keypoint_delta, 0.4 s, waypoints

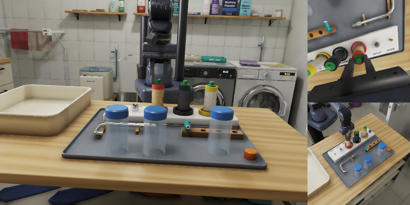R 22 164 847, 0 100 0, -100 0 4, 30. Camera 318, 1 28 96, 100 -3 0

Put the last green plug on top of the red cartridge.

R504470495510499500492499499
